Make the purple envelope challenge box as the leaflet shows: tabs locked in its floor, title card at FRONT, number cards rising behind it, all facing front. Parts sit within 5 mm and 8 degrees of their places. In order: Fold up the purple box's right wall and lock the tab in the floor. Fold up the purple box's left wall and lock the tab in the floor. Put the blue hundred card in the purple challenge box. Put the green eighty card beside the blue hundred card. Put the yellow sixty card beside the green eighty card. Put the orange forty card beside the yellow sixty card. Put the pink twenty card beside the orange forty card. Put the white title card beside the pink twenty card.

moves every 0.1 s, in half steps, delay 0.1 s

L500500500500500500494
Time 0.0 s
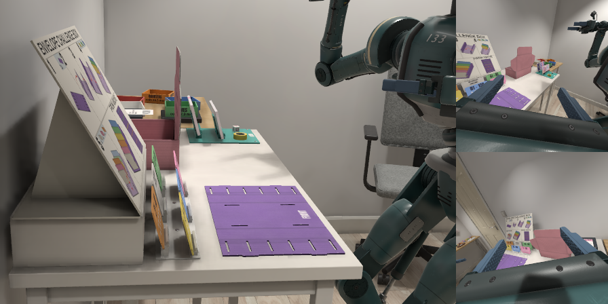C515 R542484645420507440441510580110e589550706 L582532504432507573573514567110e663586485

R491510498500500494500 L484508494500498494500
R477526495497502486494 L460520485502494486486
R461544492496502478500 L435532479505488477500
R454558488496502472496 L420540475504484472488
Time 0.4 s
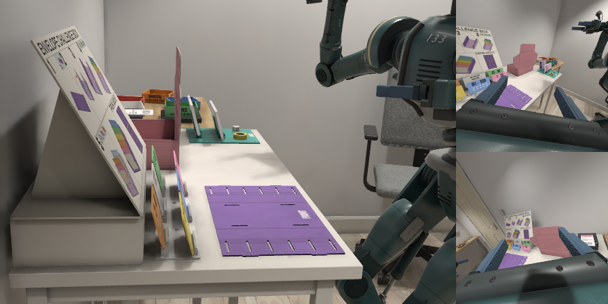C515 R538488644420511441442515580104e589551707 L576535502430511571572509569094e663585483

R451566485497504468500 L410546480503484467500
R452570481497506465496 L405548486503484467489
R457574476499506466500 L405548497503482467500
R461580472501504466496 L408550508504482466489e452464461
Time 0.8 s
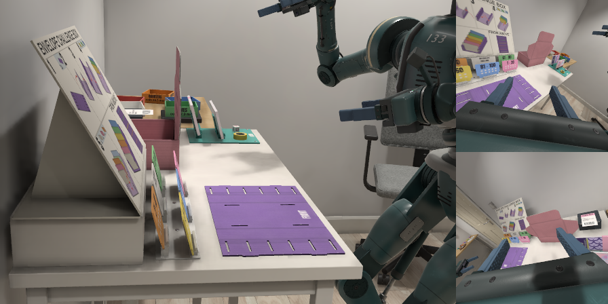C515 R528503641423529443450530581096e591550708 L557544498427526563563491577074e658577473

R465582470503504467500 L415550522504482466500e442470471
R470584464504504466495 L418548533504482466488e431476480
R480582463507504469500 L431544542504482469500e430486493
R487576467507504474500e496446510 L445538548503484473500
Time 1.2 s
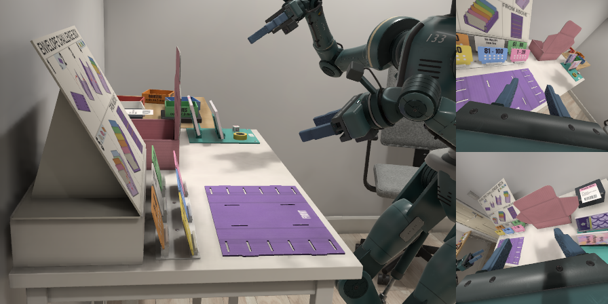C515 R520521633432549446462539584087e592542711 L539555504428543555549474583054e645570467

R492570468508504477496e467494486 L455536551503486473490
R497576462509502476500e442536463 L462538562504486472500
R504584455513502474495 L469538575504484469489
R512586451517502475500 L482538581503484467500
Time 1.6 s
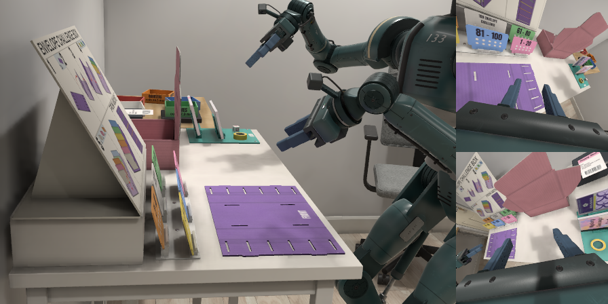C515 R519538625441564451471540587079e586540709 L530564516433556549533463587040e631570469

R518582451517502478495 L496534584503484467489
R526582451519500479500 L512534584503482467500
R533580452522500482495 L523532584503482467489e450518546
R541576453523498486500 L537528581504484466500
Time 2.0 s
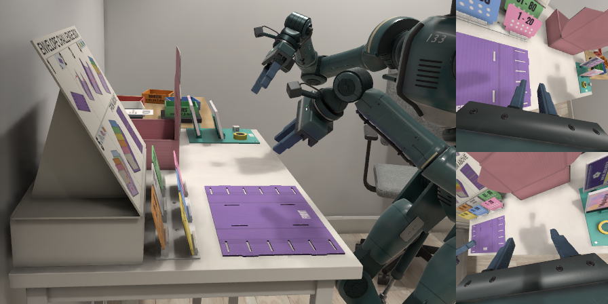C515 R524558613454581464479530593068e572551695 L531572537444572541509455589015e614574479

R546572456524498489495 L547524579506484467492
R551566460521496492500 L555522570504484469500
R552560464521496495497 L558520561503486470494
R546548474520496496500 L552514547503488476500
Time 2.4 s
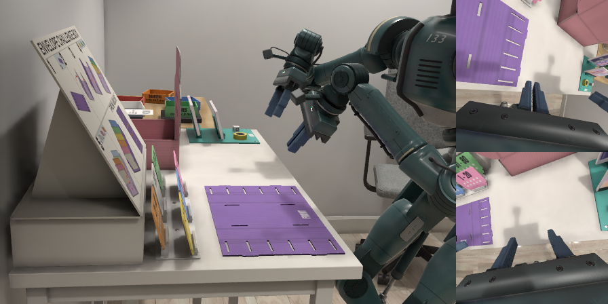C515 R533571605459588475478517596060e566556686 L540577550455581539490453587000e609576486

R533532482513498498500e485508472 L540510534503492481500
R517516491506498500500e493498490 L521504519501496490500
R506506497e497496497
L500500500
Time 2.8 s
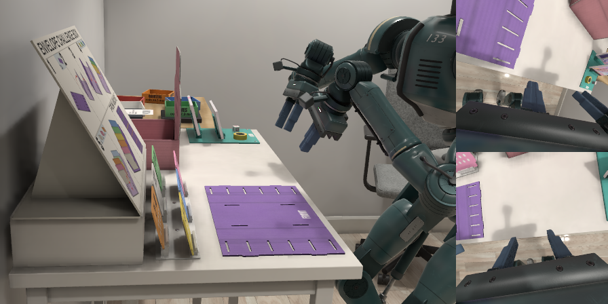C515 R539577601460590482477509597060e563558680 L547578557462585537480453586000e606578491

hold
hold
B501502499
B503506498
B506512498
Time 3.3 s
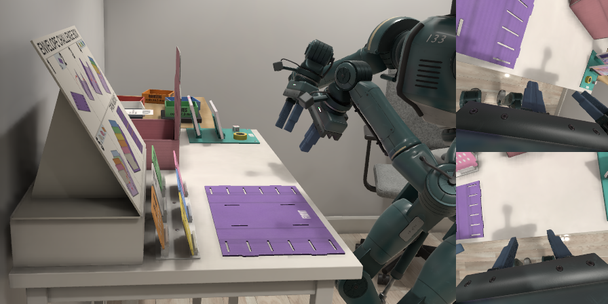C515 R539577601460590482477509597060e563558680 L547578557462585537480453586000e606578491

B509516497
B511520495
B513524494
B514528494
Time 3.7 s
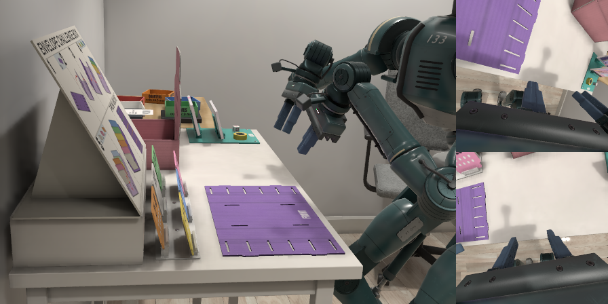C515 R537577594460590482478509597060e562558671 L545578549463585538481453586000e602578481

B516531493
B518533492
B519534492
B519536491
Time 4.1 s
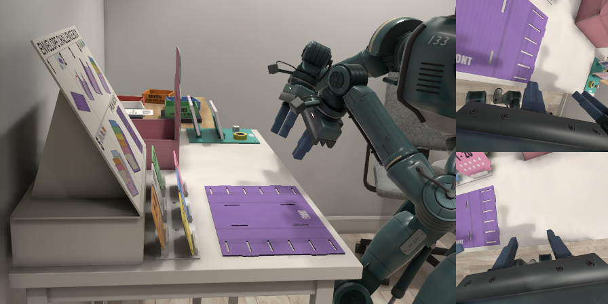C515 R534577583460590483480509598060e560558661 L541578538464585539483453587000e597578471

B520537491
B520538491
B520537491
B519536492
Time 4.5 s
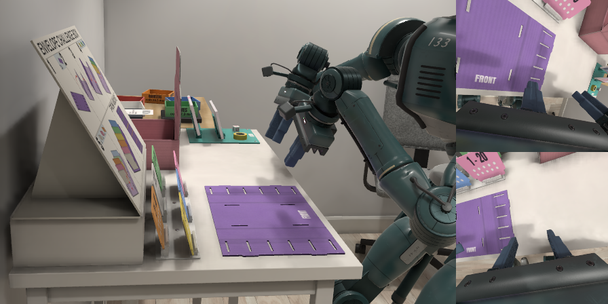C515 R529577569459590484483509598060e557558646 L534578523465585540485453587000e590578454

B518534492
B517532492
B516530493
B514527494
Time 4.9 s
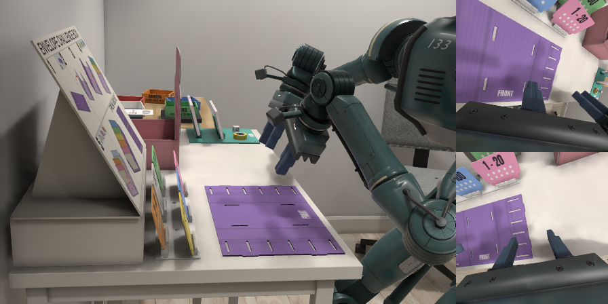C515 R524577554459590486485509598060e554558629 L528578508466585541488453587000e580578436

B512523495
B510519495
B508515496
B506510498
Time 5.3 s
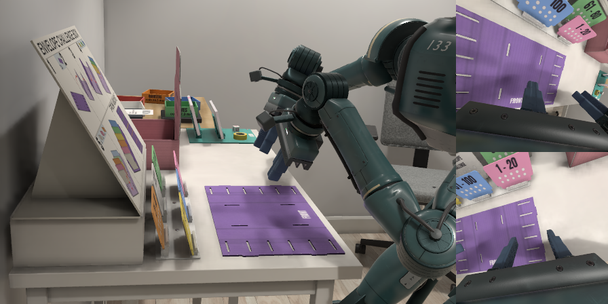C515 R521577546459590486487509599060e552558622 L524578500466585541489453588000e576578429

B503505499
hold
hold
hold
